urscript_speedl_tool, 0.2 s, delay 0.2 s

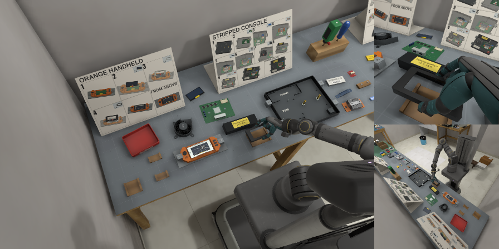R 316 1187 572, -55 80 -22, -37 0 93, 36, tips 13 6 104, 13 71 105, 5 38 53. Base. Camera 1244, -1 89 46, 100 1 0

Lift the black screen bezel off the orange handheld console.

speedl(in_tool([0.000, 0.000, 0.000, 0.00, 0.00, 0.00]), a=5)
rq_move(189)
set_thumb([0.000, 0.000, 0.000])
set_index([0.000, 0.000, 0.000])
set_middle([0.000, 0.000, 0.000])
set_base([0.000, 0.000, 0.00])
